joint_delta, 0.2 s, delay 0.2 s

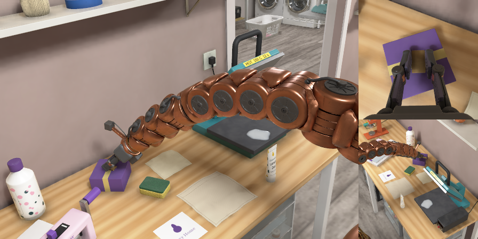R joints -12 27 0 10 -129 -5 -62, 896 233 73, 66 35 -67, 47 -88 0, 23. Torso joints 586. Camera -3 600 726, 70 -52 -48, -63 -77 -8

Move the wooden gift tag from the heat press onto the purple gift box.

R501501499500502500498521
